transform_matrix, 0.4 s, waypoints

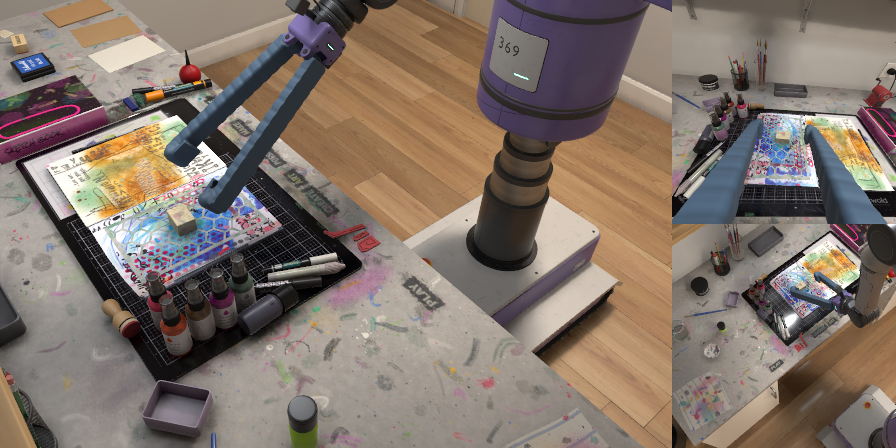R 815 -73 869, 79 -7 -60, -8 -100 0, 109. Camera 1107 657 1506, -44 -56 -70, -79 61 0
matrix: 0.602 -0.082 0.794 0.815 -0.048 -0.997 -0.067 -0.073 0.797 0.002 -0.604 0.869; gripper: 0.109

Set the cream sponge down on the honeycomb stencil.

matrix: 0.603 -0.081 0.794 0.772 -0.048 -0.997 -0.066 -0.069 0.797 0.002 -0.604 0.922; gripper: 0.132
